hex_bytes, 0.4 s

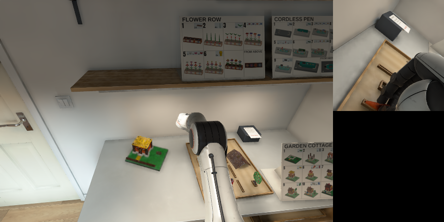R 252 778 752, 7 100 2, 99 -7 12, 0, tips 22 57 176, 34 75 177, 10 75 177, -14 57 86, -30 57 77. Base. Camera 823, 0 54 84, 100 0 0

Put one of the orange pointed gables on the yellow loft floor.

8177876198057E26C1FFF8008008008008008008008008007FB8067DC7F68127D1800800800
